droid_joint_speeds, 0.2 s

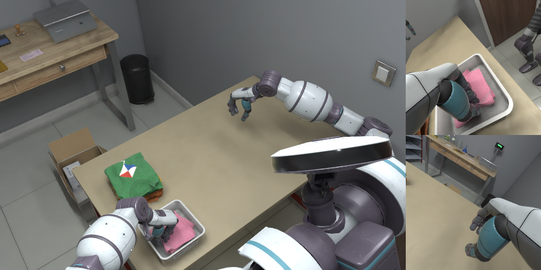R joints 68 55 -30 105 54 -73 29, 779 -355 168, 3 10 -99, 100 6 4, 35, tips 22 30 153, 30 86 154, 6 86 155. L joints 119 64 -113 117 101 -50 -47, 560 231 45, 1 16 -99, 2 99 16, 0, tips 23 -39 154, 28 -59 153, 6 -57 153. Torso joints 439. Base. Camera -140 536 1307, 57 -42 -70, -63 -77 -5

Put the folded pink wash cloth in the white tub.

[0.00, 0.00, 0.00, 0.01, 0.00, 0.00, 0.00, 0.70, 0.000, 0.000, 0.000, 0.000, 0.000, 0.000, 0.000, 0.000, 0.000, 0.04, -0.03, -0.03, 0.03, -0.15, -0.07, 0.18, 1.00, 0.000, 0.000, 0.000, 0.000, 0.000, 0.000, 0.000, 0.000, 0.000, 0.000, 0.000, 0.000, 0.00]
